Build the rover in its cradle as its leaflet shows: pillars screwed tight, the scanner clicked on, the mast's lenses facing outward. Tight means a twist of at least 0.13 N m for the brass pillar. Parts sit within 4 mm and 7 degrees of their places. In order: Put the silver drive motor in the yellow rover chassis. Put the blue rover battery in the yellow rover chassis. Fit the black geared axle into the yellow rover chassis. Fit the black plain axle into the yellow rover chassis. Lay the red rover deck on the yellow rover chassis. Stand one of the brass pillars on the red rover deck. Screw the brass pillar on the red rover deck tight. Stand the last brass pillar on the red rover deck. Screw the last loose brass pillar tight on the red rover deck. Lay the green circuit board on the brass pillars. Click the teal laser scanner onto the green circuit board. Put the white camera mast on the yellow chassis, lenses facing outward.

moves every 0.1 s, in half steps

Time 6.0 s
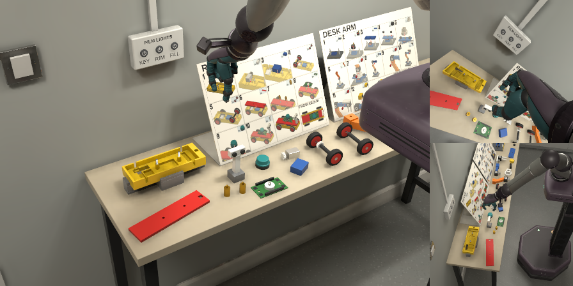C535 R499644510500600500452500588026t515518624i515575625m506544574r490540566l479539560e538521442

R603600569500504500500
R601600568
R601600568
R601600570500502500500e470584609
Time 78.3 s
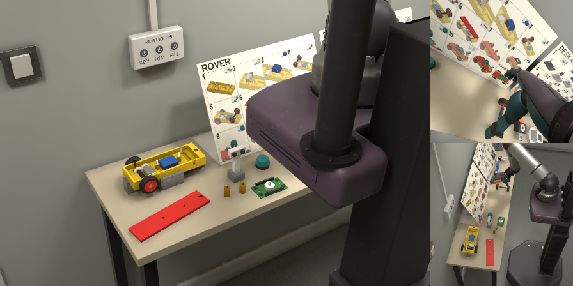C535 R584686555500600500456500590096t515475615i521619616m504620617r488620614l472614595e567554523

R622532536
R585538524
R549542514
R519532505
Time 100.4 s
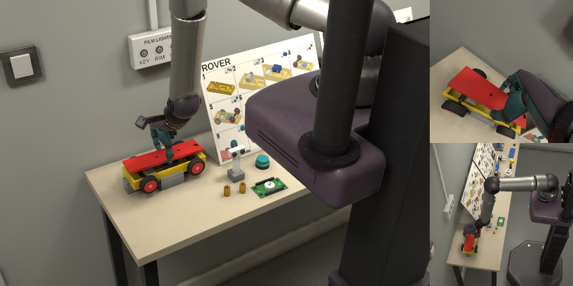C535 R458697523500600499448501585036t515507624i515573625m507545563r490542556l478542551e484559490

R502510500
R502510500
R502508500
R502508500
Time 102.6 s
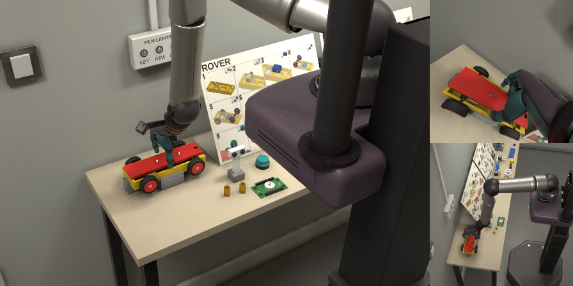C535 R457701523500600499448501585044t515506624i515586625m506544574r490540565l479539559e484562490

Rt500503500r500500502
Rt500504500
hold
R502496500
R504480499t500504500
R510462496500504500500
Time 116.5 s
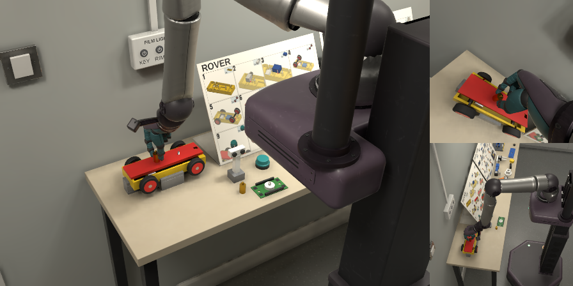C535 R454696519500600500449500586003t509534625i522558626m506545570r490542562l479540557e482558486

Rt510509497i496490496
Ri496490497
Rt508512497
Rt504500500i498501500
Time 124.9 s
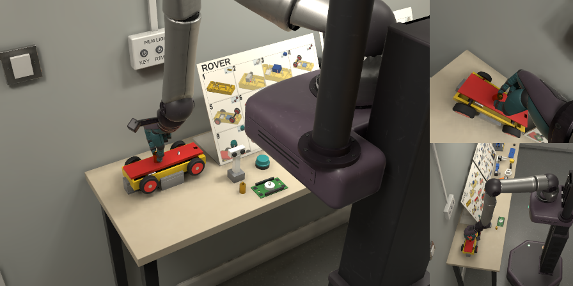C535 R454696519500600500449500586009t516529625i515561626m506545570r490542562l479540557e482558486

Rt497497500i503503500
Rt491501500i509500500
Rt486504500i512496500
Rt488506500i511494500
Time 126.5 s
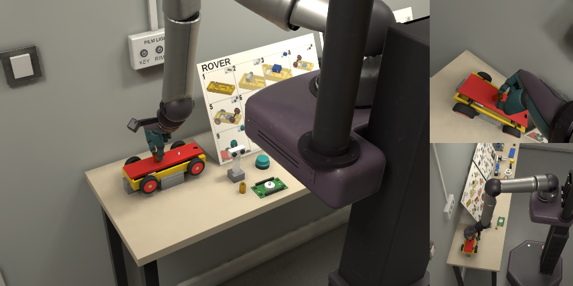C535 R454696519500600500449500586005t513532625i517559626m506545570r490542562l479540557e482558486

Rt504500500i499501500
Rt503497500i499503500
Rt503495500i499505500
Rt499496500i501503500
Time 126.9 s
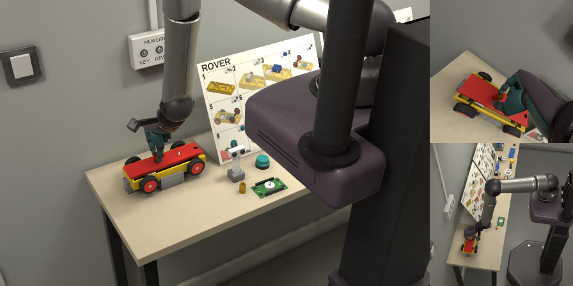C535 R454696519500600500449500586009t516529625i516562626m506545570r490542562l479540557e482558486

Rt492499500i506501500
Rt487503500i511497500
Rt487506500i512494500
Rt493507499i507493499
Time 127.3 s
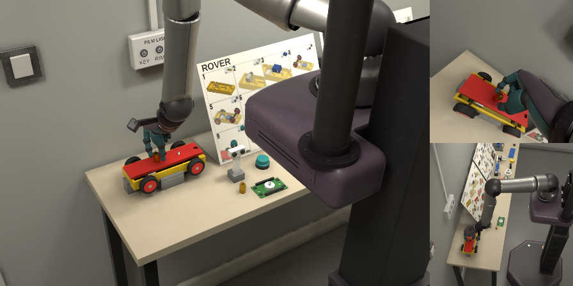C535 R454696519500600500449500586007t503530625i528559626m506545570r490542562l479540557e482558486

Rt501509499i500492498
Rt508511499i495489497
Rt509511499i494489497
Rt509506500i495492498
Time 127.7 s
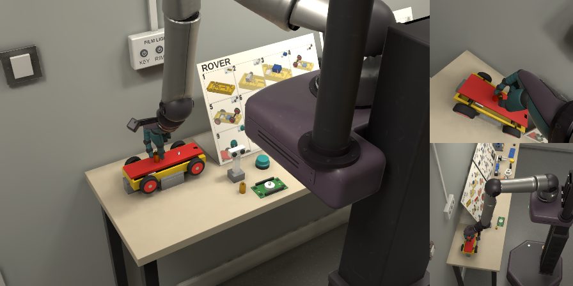C535 R454696519500600500449500586000t505537625i527555626m506545570r490542562l479540557e482558486

Rt509506499i495492497
hold
Rt510507498i495492496
Rt510508497i495491496
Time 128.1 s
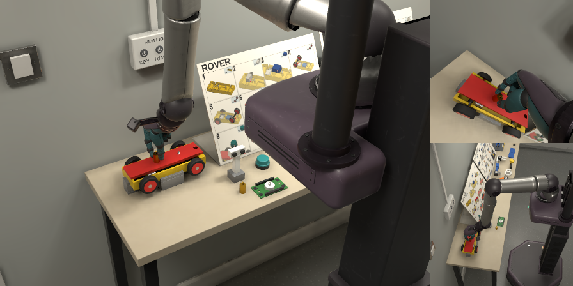C535 R454696519500600500449500586001t507535625i523557626m506545570r490542562l479540557e482558486

Rt511509497i495491496
Ri496490496
Rt509511496
hold
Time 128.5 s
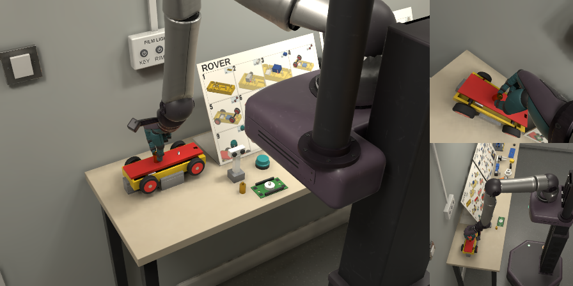C535 R454696519500600500449500586005t515532625i516559626m506545570r490542562l479540557e482558486

Rt503498500i499502500
Rt502495500i499505500
Rt501495500i500505500
Rt495497500i504503500
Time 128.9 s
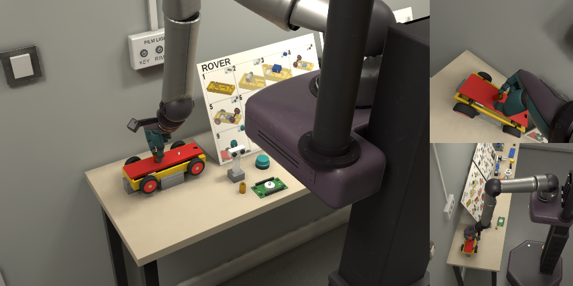C535 R454696519500600500449500586012t516527625i515563626m507545570r490542562l479540557e482558486

Rt489501500i510499500
Rt486505500i512495500
Rt490508500i509493500
Rt498509499i503492499
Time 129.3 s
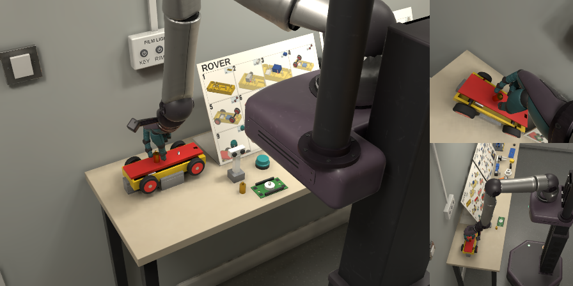C535 R454696519500600500449500586004t502532625i528558626m506545570r490542562l479540557e482558486

Rt506511499i497490498
Rt509511498i494488496
Rt509506499i494491497
Rt509505499i495492497
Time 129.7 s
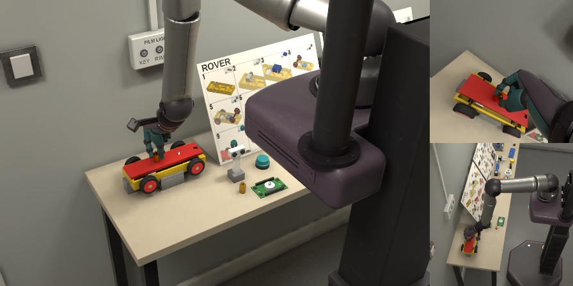C535 R454696519500600500449500586000t506536624i525556626m506545570r490542562l479540557e482558486

hold
Rt510507498i496492496
Rt510508498i495491496
Rt510509497i495491496
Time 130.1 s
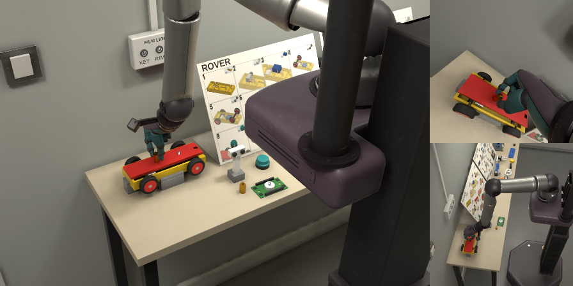C535 R454696519500600500449500586002t509534625i522558626m506545570r490542562l479540557e482558486

Rt510509497i496490496
Rt509511496i497489496
hold
Rt504499500i498501500
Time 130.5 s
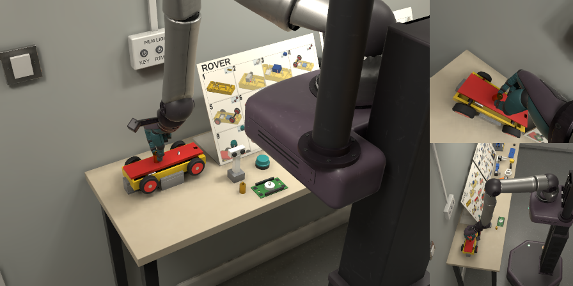C535 R454696520500600500449500586005t515532625i516559626m506545570r490542562l479540557e482558486

Rt503496500i500504500
Rt502495500i499505500
Rt498497500i502503500
Rt491500500i507500500
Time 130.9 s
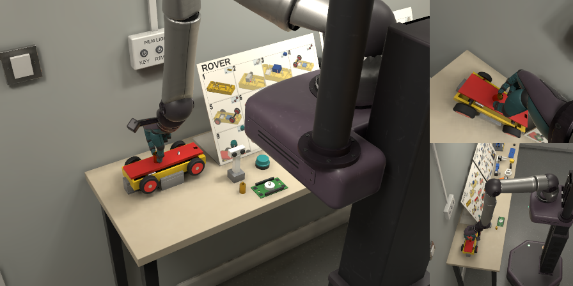C535 R454696519500600500449500586012t516527625i516563626m506545570r490542562l479540557e482558486

Rt487504500i512496500
Rt488506500i512494500
Rt495508500i506493500
Rt502510499i498491498
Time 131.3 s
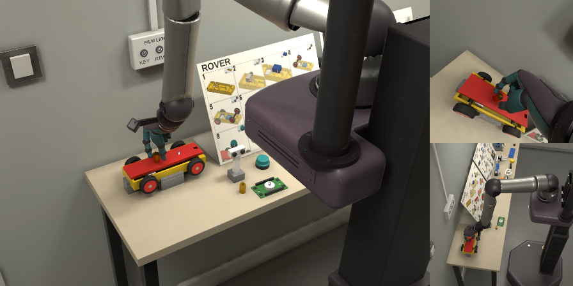C535 R454696519500600500449500586002t503534625i529557626m506545570r490542562l479540557e482558486

Rt508512499i494489497
Rt510507499i494491497
hold
Rt509506499i496492497
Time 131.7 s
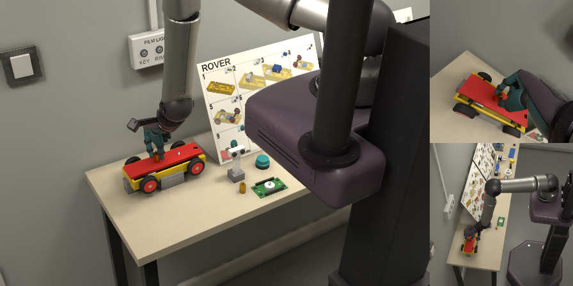C535 R454696519500600500449500586000t506536625i525556626m506545570r490542562l479540557e482558486

Rt509506498i496492496
Rt510507498i495491496
Rt511508497i495491496
Ri495490496
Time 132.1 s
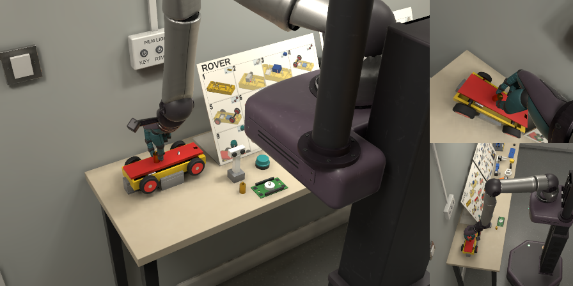C535 R454696519500600500449500586003t509533625i521558626m506545570r490542562l479540557e482558486

Rt509511497
Rt508511496i498489496
Rt504500500i499500500
Rt503497500i499503500
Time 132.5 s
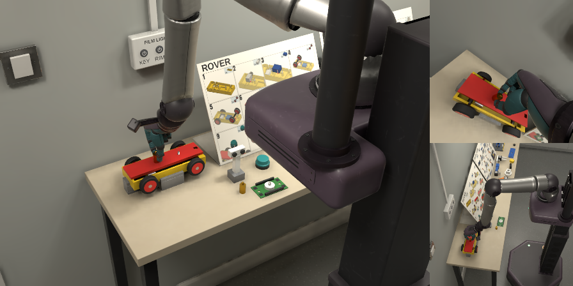C535 R454696519500600500449500586006t515531625i516559626m506545570r490542562l479540557e482558486

Rt502495500i499505500
Rt499497499i500504499
Rt493499500i505502500
Rt488502500i510498500
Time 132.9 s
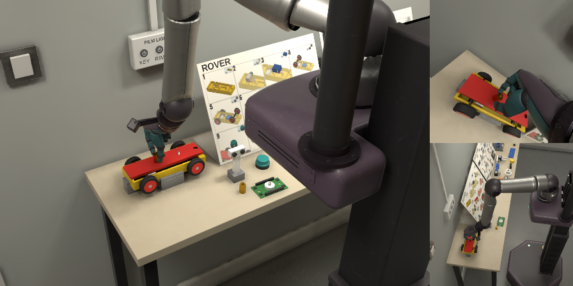C535 R454696519500600500449500586012t512527625i518564626m506545570r490542562l479540557e482558486

Rt487506500i512494500
Rt492507500i508493500
Rt500509500i502492499
Rt507511499i496490498
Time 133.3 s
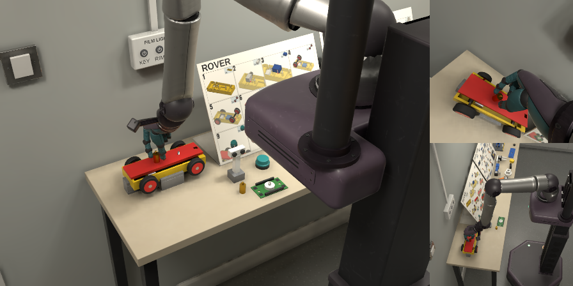C535 R454696519500600500449500586002t503534625i528557626m506545570r490542562l479540557e482558486

Rt509511498i494488496
Rt509506499i495491497
Ri496492497
Rt509506499i495492497
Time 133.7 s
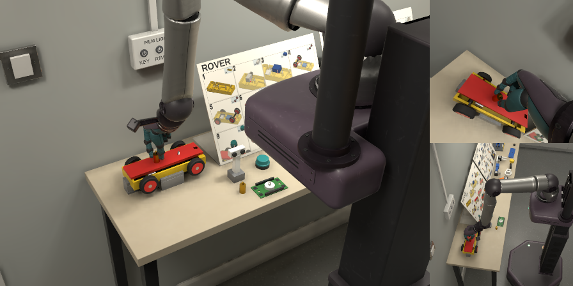C535 R454696519500600500449500586000t506536625i525556626m506545570r490542562l479540557e482558486

Rt510507498i495492496
Ri495491496
Rt510509497i495491496
Rt510510496i496490496
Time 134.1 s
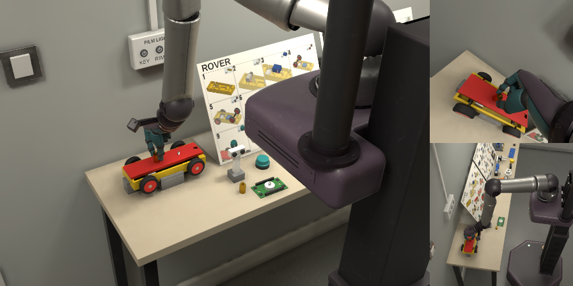C535 R454696519500600500449500586004t510533625i519559626m506545570r490542562l479540557e482558486

hold
Rt508512496
Rt504509497i500491497
Rt503502499i499498499
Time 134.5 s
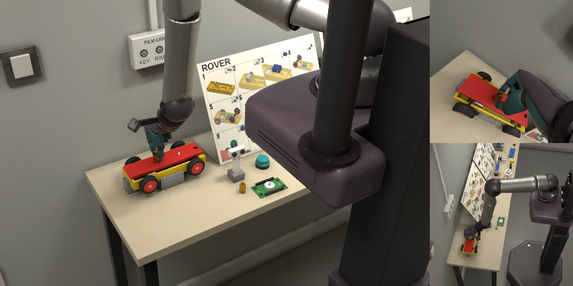C535 R454696520500600500449500586005t514531625i516559626m506545570r490542562l479540557e482558486

Rt503496500i499504500
Rt503495500i500505500
hold
Rt500498500
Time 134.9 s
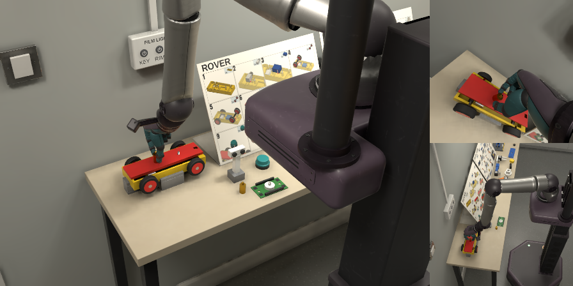C535 R454696519500600500449500586013t517527624i516564626m506545570r490542562l479540557e482558486

Rt499500500
Rt500501500
Rt499501500m500499501r500500501
Rt498501500i499502500m500500502r500498503l500500502
Rr500498504
Rm500500502
